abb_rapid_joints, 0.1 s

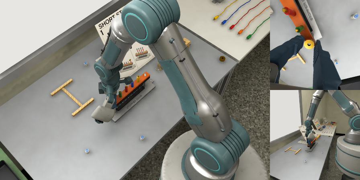R joints -7 36 122 0 21 -47, 480 56 104, 1 0 -100, -80 59 -1, 32. Torso joints 276. Camera -98 416 1187, 43 -36 -82, -64 -77 0
MoveAbsJ [-7.1,36.2,122.0,0.1,21.1,-46.6], vmax, fine, tool0;
g_MoveTo 31.8;
Set_torso [275.8];

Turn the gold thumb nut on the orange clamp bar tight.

MoveAbsJ [-6.3,36.1,122.2,-0.3,21.3,-76.5], vmax, fine, tool0;
